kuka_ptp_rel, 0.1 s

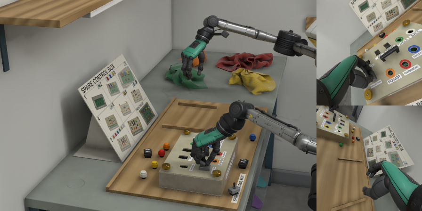R joints 108 39 -77 62 106 -76 -35, 659 -200 185, 0 0 -100, 54 84 0, 37, tips 15 21 124, 23 72 125, 6 73 125, -10 40 66, -21 39 60. L joints 130 95 -111 125 71 -65 36, 479 358 99, 1 0 -100, -100 -2 -1, 0, tips 16 -42 122, 23 -52 123, 6 -53 121, -10 -41 57, -22 -41 52. Torso joints 170. Base. Camera 162 1782 898, 29 -88 -38, -95 -31 -2

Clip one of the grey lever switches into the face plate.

R: PTP_REL {A1 -0.01, A2 0.43, A3 0.06, A4 0.60, A5 0.03, A6 0.05, A7 0.17}
R: GRIP(36.8)
L: PTP_REL {A1 0.68, A2 -0.09, A3 1.42, A4 0.19, A5 1.20, A6 -1.69, A7 -0.27}
L: SET_thumb({thumb_x -0.4, thumb_y 1.5, thumb_z 0.3})
L: SET_ring({ring_x 0.3, ring_y -0.8, ring_z -0.9})
